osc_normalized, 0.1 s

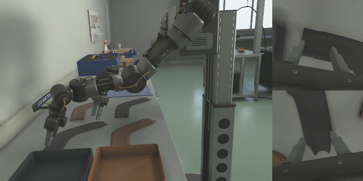R 563 88 876, 30 16 -94, 49 -87 0, 59. L 717 331 877, 34 -2 -94, -5 -100 0, 60. Base. Camera 338 1214 1321, 0 -96 -27, -100 1 -5

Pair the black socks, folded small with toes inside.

[-0.004, 0.000, -0.021, 0.000, 0.000, 0.000, -0.08, -0.003, 0.000, -0.025, 0.000, 0.000, 0.000, -0.10, 0.000, 0.000, 0.000]
